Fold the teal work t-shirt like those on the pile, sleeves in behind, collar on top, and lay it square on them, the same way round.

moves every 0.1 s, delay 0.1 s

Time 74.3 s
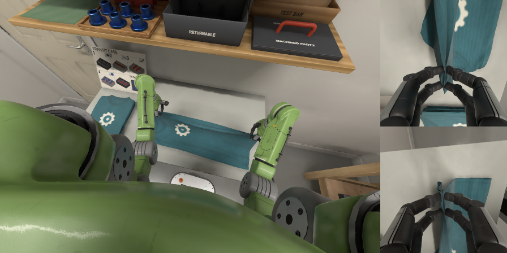C564 R594663315501600505473506404001t518490644i518507643m482508644r482492644e559621245 L451663355502600505473505404001t518510644i518493643m482491644r482509644e455620277

R497484490501500500500e498496497 L497484490501500499500e500497493
R498484491502500500500e497495493 L497484491501500499500e500497496
R498485491 L498485491502500500500
R498486491501500500500 L498486492
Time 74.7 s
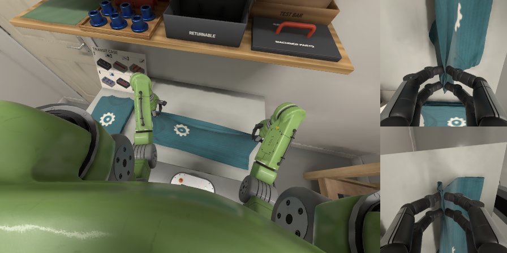C564 R593658312502600508473508404001t518490644i518507643m482508644r482492644e558619241 L450658352502600508473508404001t518510644i518493643m482491644r482509644e455621274

R498487492502500499500 L498487492501500499500
R498488493 L498487493501500499500i500531479
R498489494501500500500 L498489493501500500500t500477487
R499490494501500500500 L498490494501500500500
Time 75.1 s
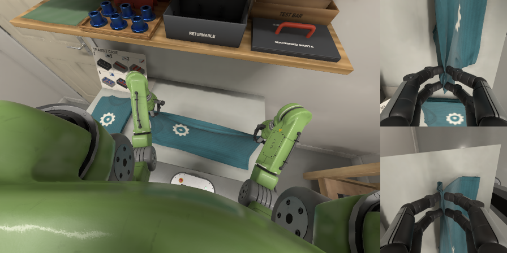C564 R592652309503599510474511404001t518490644i518507643m482508644r482492644e557618239 L449652349503599510473510404001t518510644i518493643m482491644r482509644e455619271

R499491494 L498491495501500499500
R499493495501500500500 L499493495
L499496497
hold
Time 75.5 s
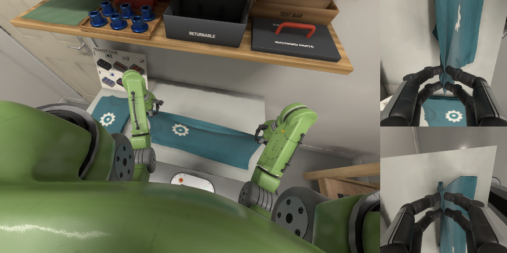C564 R592649307503599512474512404001t518490644i518507643m482508644r482492644e556617237 L448649347504599511473512404001t518510644i518493643m482491644r482509644e455617270

R500499499 L500499499
hold
L500499499
B499500500
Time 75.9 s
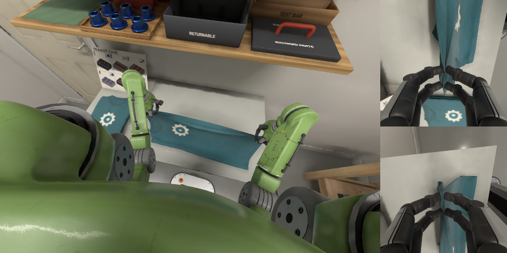C564 R592649307503599512474512404001t518490644i518507643m482508644r482492644e556616237 L448649347504599511473511404001t518510644i518493643m482490644r482509644e455617270

B490500500
B475500500
L499498495501500500500 B462500500
B458500500
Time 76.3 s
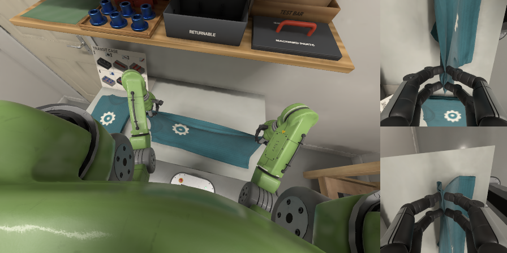C564 R591649305503599511474511404001t518490644i518507643m482508644r482492644e555616234 L448650346503599510473511404001t518510644i518493643m482491644r482509644e454617266

B463500500
B478500500
Lm500535477
hold
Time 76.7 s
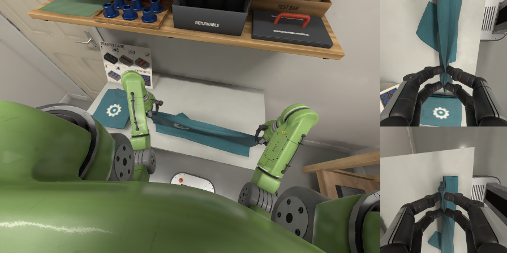C563 R592648309503599513474513404001t518490644i518507643m482508644r482492644e557617242 L449648349504599513473513405001t518510644i518493643m482490644r482509644e456618275

hold
hold
hold
hold
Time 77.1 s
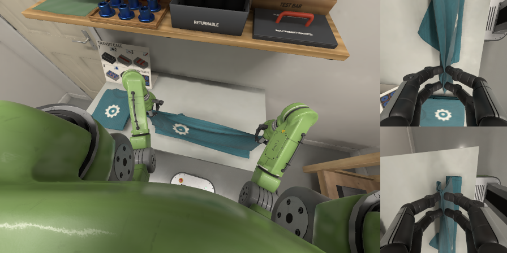C564 R591649306503599511474511404001t518490644i518507643m482508644r482492644e555616234 L448650346503599510473511404001t518510644i518493643m482491644r482509644e454617266

hold
hold
hold
hold
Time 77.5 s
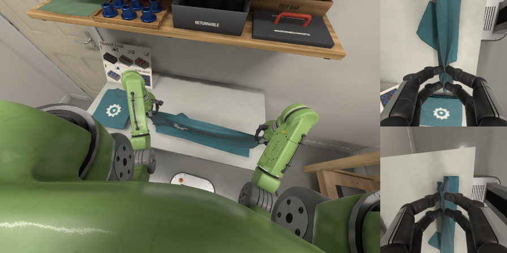C563 R592648308503599512474512404001t518490644i518507643m482508644r482492644e556617239 L449649348504599512473512405001t518510644i518493643m482491644r482509644e455618271

hold
hold
L499498496
hold
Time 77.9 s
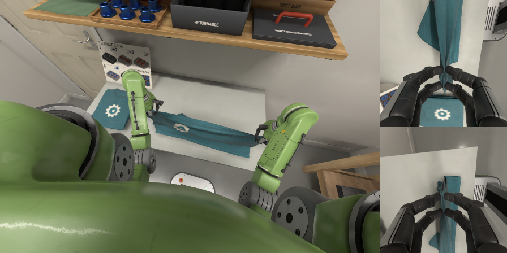C564 R592649307503599511474512404001t518490644i518507643m482508644r482492644e556616237 L448649347503599511473512404001t518510644i518493643m482491644r482509644e455617269

hold
hold
R500500500
hold
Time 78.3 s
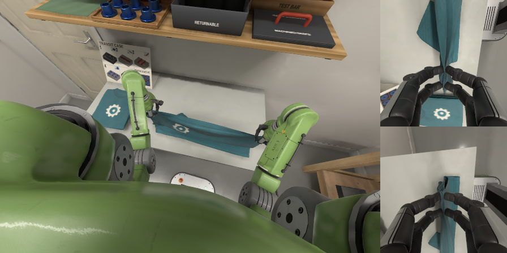C564 R592649307503599512474512404001t518490644i518507643m482508644r482492644e556616238 L448649347503599511473512404001t518510644i518493643m482491644r482509644e455617270

hold
hold
hold
hold
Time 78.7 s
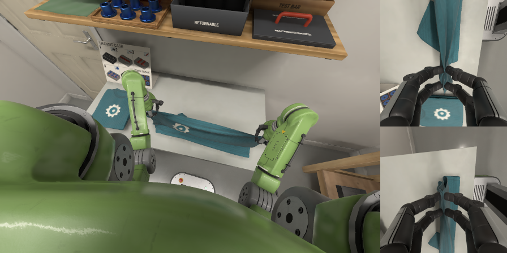C564 R592649307503599512474512404001t518490644i518507643m482508644r482492644e556616237 L448649347503599511473512404001t518510644i518493643m482491644r482509644e455617270

hold
hold
hold
hold
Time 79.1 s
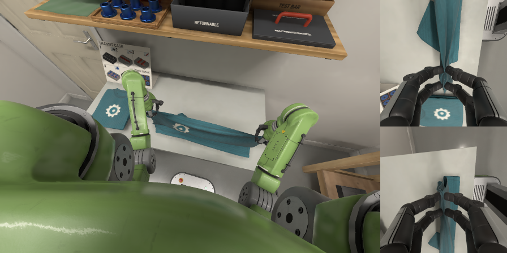C564 R592649307503599512474512404001t518490644i518507643m482508644r482492644e556616237 L448649347503599511473512404001t518510644i518493643m482491644r482509644e455617270

hold
hold
hold
hold
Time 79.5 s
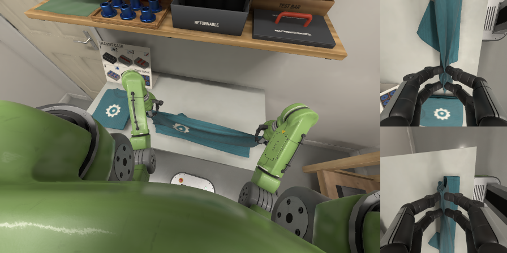C564 R592649307503599512474512404001t518490644i518507643m482508644r482492644e556616237 L448649347503599511473512404001t518510644i518493643m482491644r482509644e455617270

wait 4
R500497500 L500496500
R501494501499500500500 L500494501
R501493502 L501493503499500501500
R501495503e501498503 L501495504e500490505
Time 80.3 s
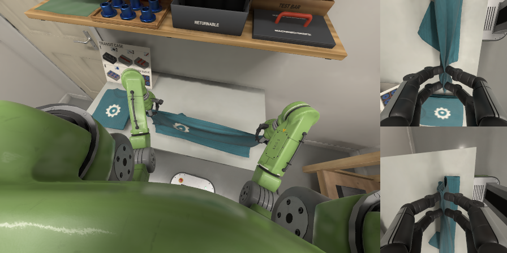C564 R592647308503599511474511404001t518490644i518507643m482508644r482492644e557615239 L449647348503599510473511404001t518510644i518493643m482491644r482509644e455616271

R502498505499500500500 L501497505
R502501506 L502501506
R502505507 L503505507499500500500
R503507508500500500500 L502507508
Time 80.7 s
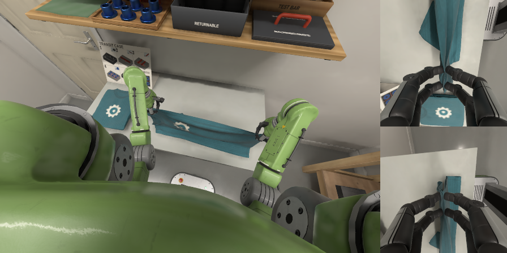C564 R593648311503600509474510404001t518490644i518507643m482508644r482492644e558616242 L450648351503600509473510404001t518510644i518493643m482491644r482509644e455615274

R503509508499501500500 L502509508
R503509508 L502509509499500500500
R503509508499500500500 L502509508
R502510508 L502510508e501499507
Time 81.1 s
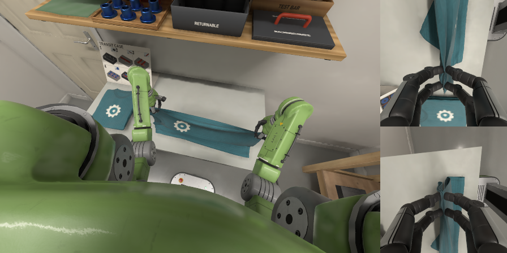C564 R594652314503600508473508404001t518490644i518507643m482508644r482492644e559617244 L450652354502600507473508404001t518510644i518493643m482491644r482509644e455616277

R502510508499500500500 L503510508500500501500e501499507
R502511508e503499507 L503510508499500501500e501503509
R503511508500500501500e503498507 L503511508e500505510
R503511508500500501500 L502512508499499500500
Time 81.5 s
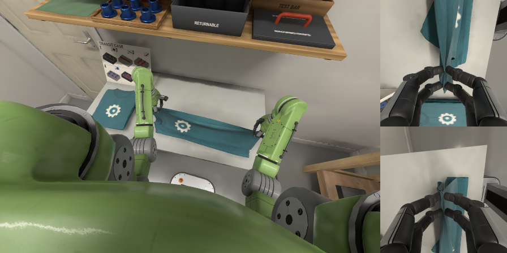C564 R595657318502600506473506404001t518490644i518507643m482508644r482492644e561617248 L452657358501600506473506404001t518510644i518493643m482491644r482509644e455616280

R502512507499500500500 L502512507
R502511508 L502511508500500500500
R502511508499500500500 L502511507499500500500
R503511507499500500500 L502511507
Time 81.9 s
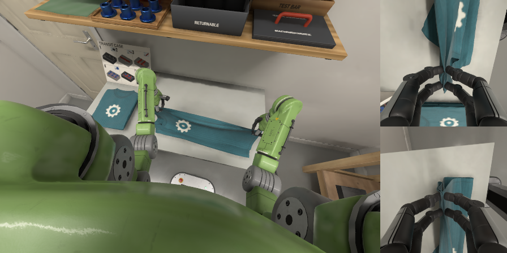C564 R596662322501600504473505404001t518490644i518507643m482508644r482492644e562618251 L453662362501600504473505404001t518510644i518493643m482491644r482509644e455617283

R502510507 L502510507499500501500
R502510506499500500500 L502509507
R502509506 L502509506
R502508506499500500500 L502509506499500500500
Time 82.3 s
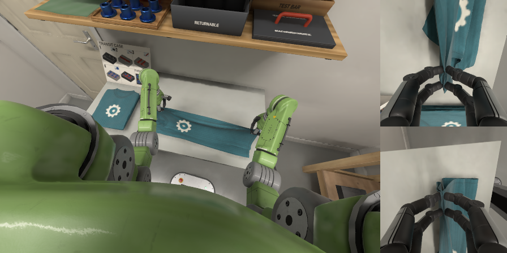C564 R597667325501600502473502404001t518490644i518507643m482508644r482492644e564619255 L453667365501600503473503404001t518510644i518493643m482491644r482509644e455618287

R502508505 L501508506i500532479
R502507505499500501500 L501507505499500500500
R501507504 L502506504
R501505504 L502505504
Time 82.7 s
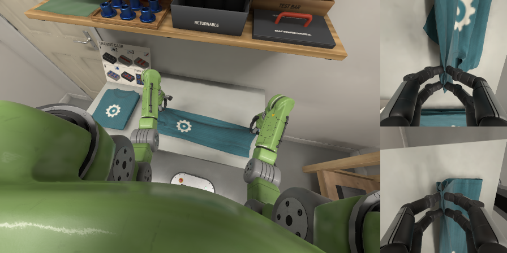C564 R598670328500600500473500404001t518490644i518507643m482508644r482492644e565619258 L454671368500600500473501404001t518510644i518494643m482491644r482509644e456618290

R501505502500500500500 L501505502499500501500
R501503502 L500503502
L500501501
R500500500
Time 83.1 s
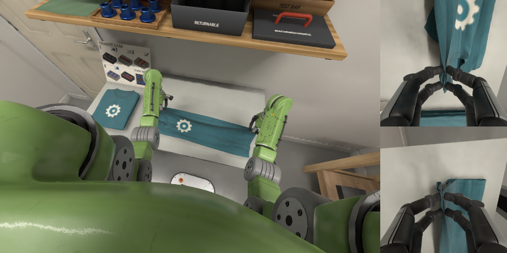C564 R598673329500600500473500404001t518490644i518507643m482508644r482492644e566619259 L455673370500600499473499404001t518510644i518494643m482491644r482509644e456618293

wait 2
L500499499
hold
R500499498 L500499498
R499499496499500500500 L499499496 B502500500
R498499493 L498499493 B505500500
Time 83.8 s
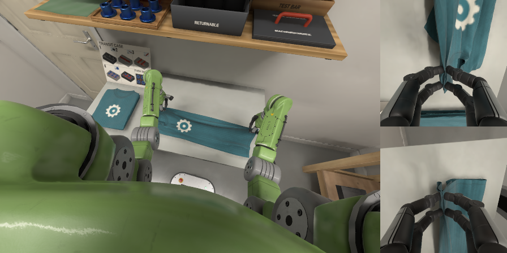C564 R598673329500600500473500404001t518490644i518507643m482508644r482492644e566619259 L455673370500600500473499404001t518510644i518494643m482491644r482509644e456618293

R498500491 L497500491 B508500500
R497500489 L497500490 B510500500
R497500488 L497500488 B512500500
R497500486 L497499487 B514500500
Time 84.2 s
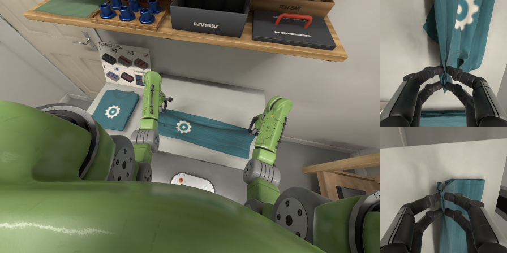C564 R597673326500600499473499404001t518490644i518507643m482508644r482492644e565620257 L454673366500600500473500404001t518510644i518494643m482491644r482509644e456619290

R496500485 L496499485 B515500499
R496499484 L495499484 B515500499
R496499484 L495499483 B515500500
R496499484 L496499484 B515500500
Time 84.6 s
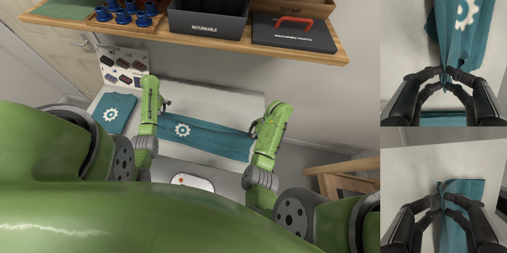C564 R595673320500600499473499404001t518490644i518507643m482508644r482492644e562621251 L452673360500600500473500404001t518510644i518494643m482491644r482509644e455620283

R496499485 L496500485 B514500500
R496500486 L496500486 B513500500
R496500488 L497499487 B512500500
R497500489 L497499489 B510500499
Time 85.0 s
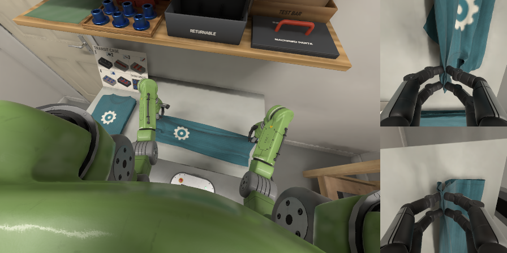C564 R594673313500600499473499404001t518490644i518507643m482508644r482492644e560622245 L450673353500600500473500404001t518510644i518494643m482491644r482509644e455621277

R498500491 L498499492 B508500500
R499499493 L498500494 B505500500
R499499496 L499499496 B503500500
hold
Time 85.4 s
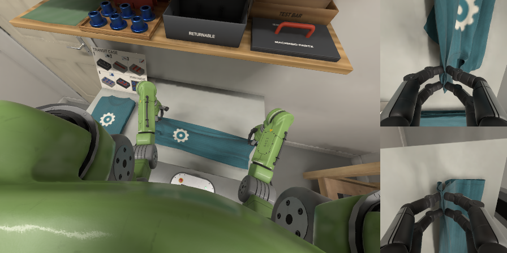C564 R593673310500600499473499404001t518490644i518507643m482508644r482492644e558622242 L449673351500600500473500404001t518510644i518494643m482491644r482509644e455621274

hold
hold
hold
hold
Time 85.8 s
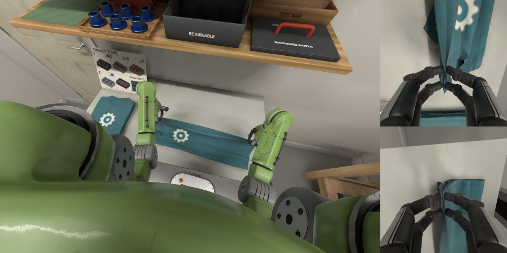C564 R593673310500600499473499404001t518490644i518507643m482508644r482492644e558622243 L449673351500600500473500404001t518510644i518494643m482491644r482509644e455621275

hold
hold
hold
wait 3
R500502501 L500502501
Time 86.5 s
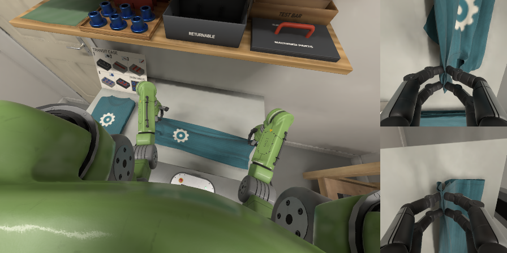C564 R593673311500600499473499404001t518490644i518507643m482508644r482492644e558622243 L449673351500600500473499404001t518510644i518494643m482491644r482509644e455621275

R500504503499500500500 L500504502499500500500
R501506504 L500506504
R501507505 L501506505
R502507505499500501500 L502507505499500501500
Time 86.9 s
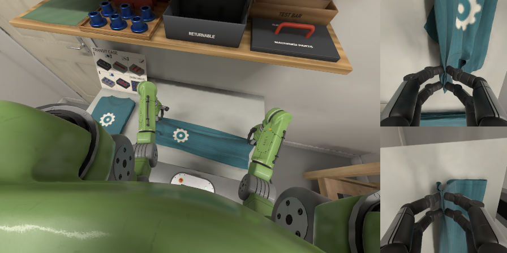C564 R593675312500600498473498404001t518490644i518507643m482508644r482492644e559623245 L450675352500600498473498404001t518510644i518494643m482491644r482509644e455622276

R502508505 L502508505
R502508507499500500500 L502509506499500500500
R502509507499500500500 L502509508499500500500
R502510508499500500500 L502510509499500500500
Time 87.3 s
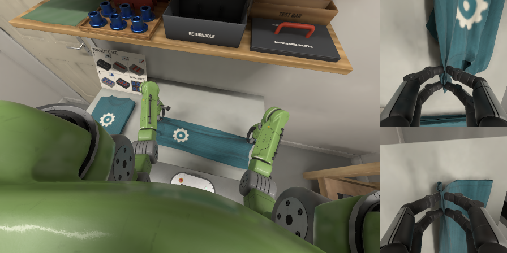C564 R594679315499600496473496404001t518490644i518507643m482508644r482492644e561623248 L450679355499600496473496404001t518510644i518494643m482491644r482509644e455622280

R503511509499500500500 L502510509499500501500
R503510510499500500500 L503510509499500501500
R503510510499500500500 L503511509499500500500
R503511510499500501500 L503511510499500500500r500465477
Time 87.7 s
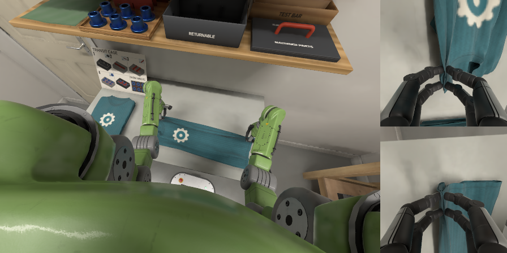C564 R595684320499600494473493404001t518490644i518507643m482508644r482492644e563624254 L452685360498600494473494404001t518510644i518494643m482491644r482509644e455622286

R503511510499500501500 L503510511499500500500
R504510511499500500500 L503510512499500500500
R503510512499500500500 L503510512499500501500
R503510512 L503510511
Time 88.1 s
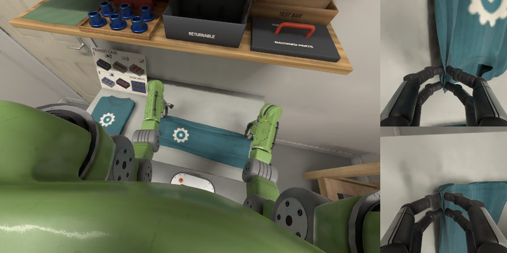C564 R597690325497600491473491404001t518490644i518507643m482508644r482492644e566623261 L453690365497600491473491404001t518510644i518494643m482491644r482509644e456621293

R503509511500500500500 L504509511500500500500
R503508511 L503508511
R503507511500500500500 L503507511500500500500
R503506511 L503506511
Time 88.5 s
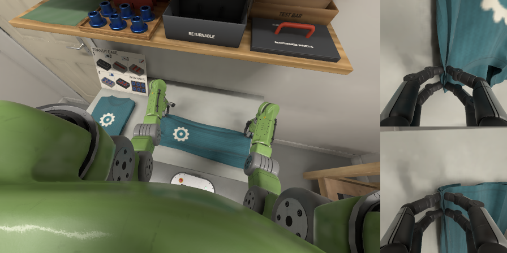C564 R598693330497600491473490404001t518490644i518507643m482508644r482492644e568622265 L454693370497600491473490404001t518510644i518494643m482491644r482509644e456620298

R504505510500500500500 L503506511500500500500
R503505509 L503505510
R503505509 L503504509
R502504508 L503503507
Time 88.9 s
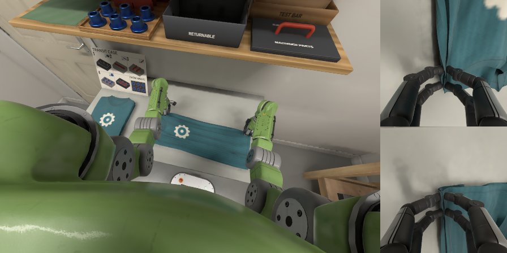C564 R599696335497599490473489404001t518490644i518507643m482508644r482492644e570620270 L456696375497599490473490404001t518510644i518494643m482491644r482509644e457618304

R502502507500500500500 L502503506
R502502506 L501503505
R502502505 L501501505
L501500503
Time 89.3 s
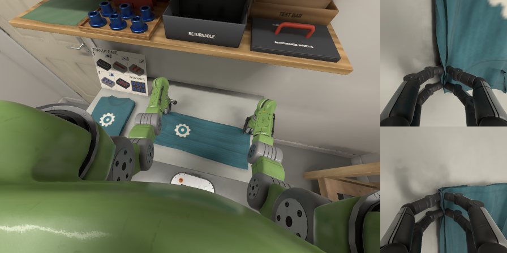C564 R600698338497599490474489404001t518490644i518507643m482508644r482492644e572618276 L457698378497599490473490404001t518510644i518494643m482491644r482509644e457616309

hold
hold
hold
hold
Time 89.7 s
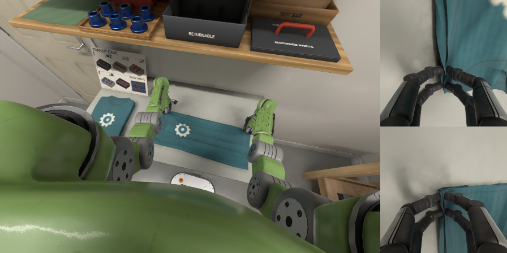C564 R600698338497599490473489404001t518490644i518507643m482508644r482492644e572618276 L457698378497599490473490404001t518510644i518494643m482491644r482509644e457615309

hold
hold
R500500501501500499500 L500499500
R501499502 L501499502501500500500
R501499502501500500500 L501499503
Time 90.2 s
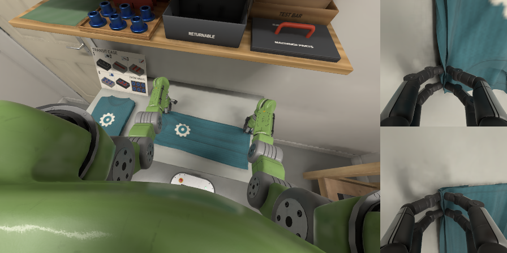C564 R601698339498600490473490404001t518490644i518507643m482508644r482492644e572618276 L457698379497600491473491404001t518510644i518494643m482491644r482509644e457615310

R501499503502500500500 L501499502501500500500
R501500503 L501499502
R501499501501500499500t500522488i500471482m500470481r500530481 L501500501502500499500t500478488i500529482m500532480r500468480
R501499501501500499500t500516493i500478489m500477488r500523488 L500499501t500484493i500521489m500524487r500476487
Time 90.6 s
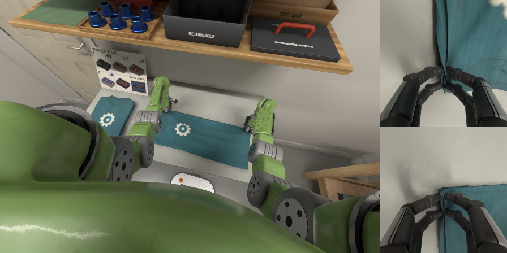C564 R601698341498600492473492404001t518490644i518507643m482508644r482492644e572618276 L457698381497600492473492404001t518510644i518494643m482491644r482509644e457615310

R500500501501500500500t500514494i500481491m500480490r500519490 L500499501t500487494i500518491m500521489r500479489
R500499502502500500500t500509496i500487495m500486494r500513494 L501499501501500500500t500491496i500512494m500515493r500485493
R501499502t500501500i500499500m500499500r500501500 L501500502502500500500t500499500i500499500m500502499r500497499
R501499502t500492501i500511502m500510502r500490502 L501499502t500509502i500488503m500491502r500509502
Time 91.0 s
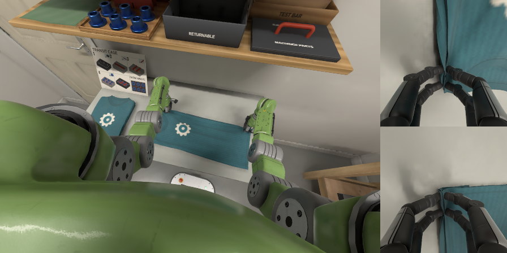C564 R601698342498600494473494404002t518489645i518508644m482508644r482492644e572618276 L458698381498600494473494404001t518511645i518493644m482490645r482510645e457615310

R501499502502500499500t500494501i500510502m500509502r500492502 L501498502502500499500t500507502i500489503m500492502r500507502
R500499502t500489501i500515502m500515502r500486502 L501498503t500512502i500484503m500487502r500513502
R500499502t500497500i500506501m500505501r500495501 L500498503501500500500t500503501i500495501m500495501r500505501
R501498503501500500500t500493500i500507500m500507500r500492500 L501498503501500500500t500506500i500493500m500493500r500507500
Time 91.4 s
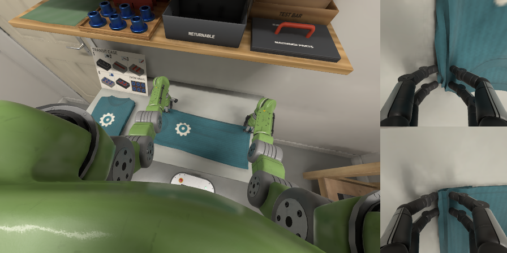C564 R602698343499600496473496404024t518480647i518520646m482520646r482481646e572618276 L458698383499600496473496404025t518521647i518479647m482480647r482520647e457615310

R501498503502500500500t500498500i500503500m500503500r500497500 L502498503502500499500t500501500i500499500m500499500r500502500
R501498503t500492500i500507500m500508500r500492500 L501498502t500507500i500494500m500494500r500507500
R501498502501500500500t500497500i500503500m500503500r500497500 L500498501502500500500t500502500i500498500m500498500r500502500
R501497502502500499500t500493500i500507500m500507500r500493500 L501497502t500506500i500493500m500493500r500506500
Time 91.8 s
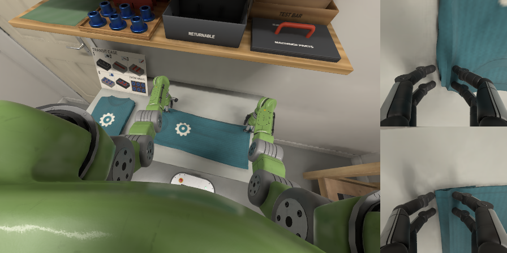C564 R602697345499600498473497404037t518473646i518526646m482527647r482473646e572618277 L458697385499600499473498404036t518526647i518475647m482475647r482526647e457615310

R501496502t500498500i500503500m500503500r500497500 L501497502501500500500t500501500i500498500m500498500r500501500
R500495501t500494500i500507500m500507500r500493500 L500494502t500506500i500494500m500493500r500507500
R500492501t500498500i500503500m500503500r500497500 L500492501t500501500i500499500m500499500r500502500
R500488500t500494500i500506500m500506500r500494500 L500488500t500506500i500494500m500494500r500507500
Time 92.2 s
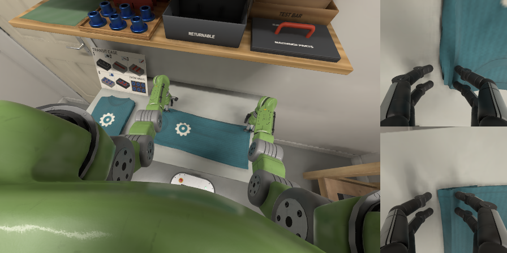C564 R602695346500600499473499404048t518468646i518532646m482532647r482468646e572617277 L459695386499600499473499404045t518531647i518470647m482470647r482530647e457614311

R500485499t500497500i500503500m500503500r500497500 L500485498t500501500i500498500m500499500r500501500
R500483497t500494500i500506500m500506500r500494500 L500483497t500506500i500493500m500493500r500506500
R499482496 L499482495t500506500i500493500m500493500r500507500
R498482494 L499481494
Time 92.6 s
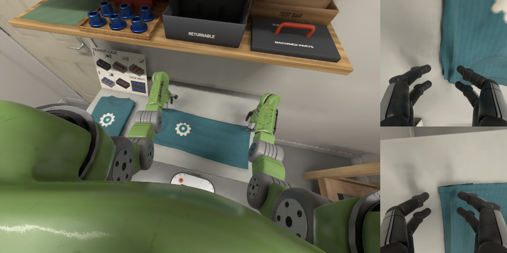C564 R602688346500600499473499404059t518462646i518537646m482537647r482463647e572617275 L459688386499600500473500404056t518536647i518464647m482464647r482535647e457614309

R498483493 L498483493
R498487492 L498487493
R498491493 L498491492
R499495496 L499494495
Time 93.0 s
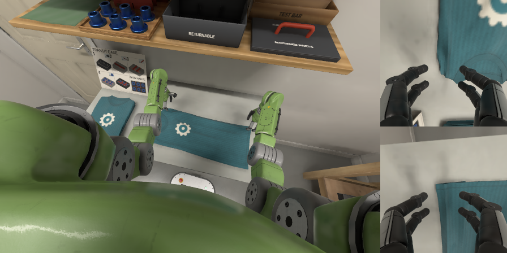C564 R602683343500600499473499404061t518461646i518538646m482539647r482462646e571617273 L458683383499600500473500404061t518538647i518461647m482461647r482539647e457614307

R500498498
hold
hold
hold
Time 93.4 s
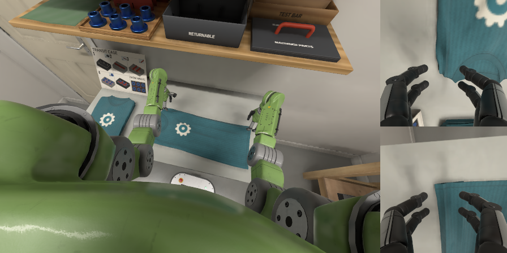C564 R602682343500600499473499404061t518461646i518538646m482539647r482462646e570617272 L458682383499600499473499404061t518538647i518461647m482461647r482539647e457614306

B499497506
B496491517
B493484529
B491478540
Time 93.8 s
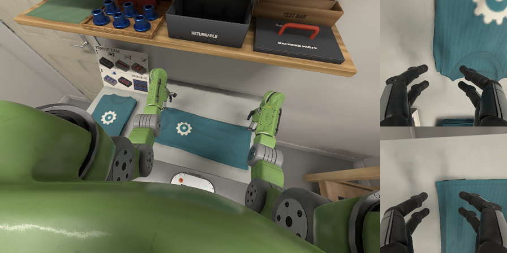C564 R602682342500600499473499404061t518461646i518538646m482539647r482462646e571617271 L458683382500600499473499404061t518538647i518461647m482461647r482539647e458614304

B489473550
B488468559
B487464566
B486461571
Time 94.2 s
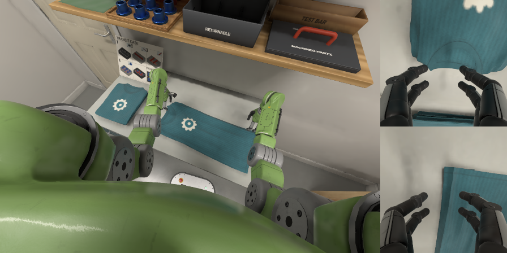C564 R602682343500600499473499404061t518461646i518538646m482539647r482462646e571617273 L458682383499600499473499404061t518538647i518461647m482461647r482539647e457614306

B485459576
B485458578
B485458577
B485460575
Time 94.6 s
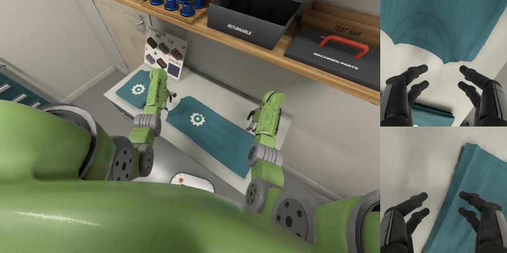C564 R602682343500600499473499404061t518461646i518538646m482539647r482462646e570617272 L458682383499600499473499404061t518538647i518461647m482461647r482539647e458614309

B486462571
B487465564
B488469557
B490474548
